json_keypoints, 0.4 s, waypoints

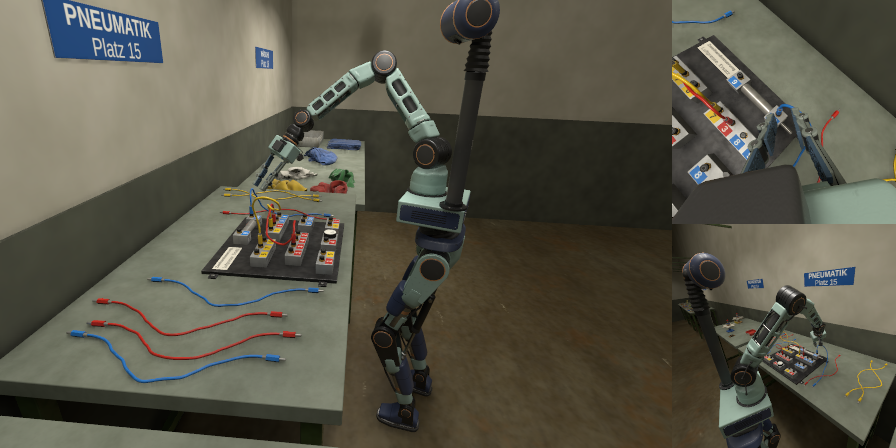R 602 242 1052, 37 49 -79, 93 -24 28, 28. Base. Camera -160 1370 1445, 35 -86 -38, -92 -39 4
{"arm": {"points": [557.8, 182.8, 1146.1, 579.3, 247.9, 1044.7, 624.3, 236.4, 1058.4]}, "base": [0.0, 0.0, 0.000]}

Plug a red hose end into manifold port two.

{"arm": {"points": [589.1, 190.8, 1184.1, 625.9, 227.7, 1073.4, 665.2, 236.9, 1100.1]}, "base": [-0.1, 0.1, 0.000]}
